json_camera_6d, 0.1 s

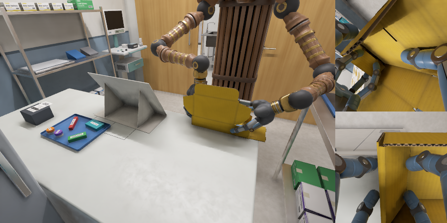R 173 10 957, 4 86 52, 31 48 -82, 66, tips 0 -42 179, 43 1 179, 0 43 179, -42 0 179. L 352 48 870, -71 35 61, 56 81 19, 111, tips 0 34 179, 81 4 181, 0 -97 179, -84 3 178. Base. Camera 549, -4 -86 -52
{"right": {"position": [0.173, 0.010, 0.957], "rotation": [0.949, -0.195, 0.247, 0.312, 0.479, -0.821], "gripper": 0.066, "thumb": [0.000, -0.042, 0.179], "index": [0.043, 0.001, 0.179], "middle": [0.000, 0.043, 0.179], "ring": [-0.042, 0.000, 0.179]}, "left": {"position": [0.352, 0.048, 0.870], "rotation": [0.428, -0.473, 0.770, 0.556, 0.810, 0.188], "gripper": 0.111, "thumb": [0.000, 0.034, 0.179], "index": [0.081, 0.004, 0.181], "middle": [0.000, -0.097, 0.179], "ring": [-0.084, 0.003, 0.178]}, "base": [0.000, 0.000, 0.000]}

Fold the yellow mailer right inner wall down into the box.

{"right": {"position": [0.172, 0.010, 0.958], "rotation": [0.949, -0.195, 0.248, 0.312, 0.480, -0.820], "gripper": 0.053, "thumb": [0.000, -0.029, 0.179], "index": [0.043, 0.000, 0.179], "middle": [-0.001, 0.042, 0.179], "ring": [-0.029, 0.000, 0.179]}, "left": {"position": [0.352, 0.054, 0.873], "rotation": [0.424, -0.482, 0.767, 0.525, 0.821, 0.226], "gripper": 0.123, "thumb": [0.000, 0.046, 0.182], "index": [0.075, 0.004, 0.182], "middle": [0.000, -0.097, 0.179], "ring": [-0.081, 0.001, 0.179]}, "base": [0.000, 0.000, 0.000]}
